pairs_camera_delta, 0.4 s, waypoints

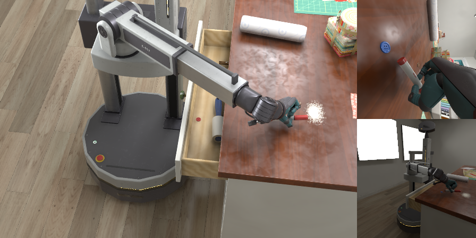R 416 2 1694, 63 56 53, 17 -77 61, 0, tips 18 33 104, 19 61 104, 7 33 76, -8 29 69, -17 31 61. Camera 2259, -2 -63 -78

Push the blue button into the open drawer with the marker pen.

position x=-9 y=+8 z=+12 rotation rx=+0.0 ry=+0.1 rz=-1.2 thumb thumb_x=+0 thumb_y=+1 thumb_z=-1 index index_x=+1 index_y=-4 index_z=-2 middle middle_x=+0 middle_y=+0 middle_z=+0 ring ring_x=+0 ring_y=+0 ring_z=-1 little little_x=+1 little_y=+0 little_z=+1
